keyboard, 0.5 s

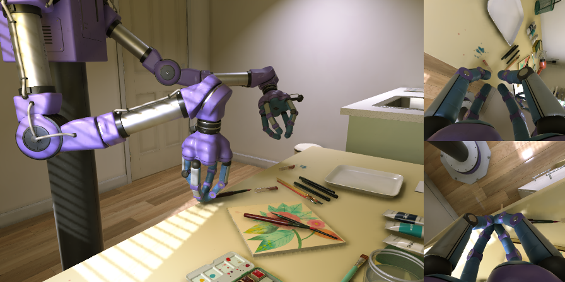R -25 350 781, -9 99 10, 91 12 -40, 3, tips 0 -11 177, 12 -2 178, -2 12 178, -12 2 178. L 261 258 1122, 14 69 -71, 70 -58 -42, 29, tips 0 24 178, 24 0 178, 0 -24 179, -24 0 179. Camera 1117, 0 25 97, 100 0 0

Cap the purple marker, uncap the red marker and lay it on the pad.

R> d16 f3 w9 e1 x3
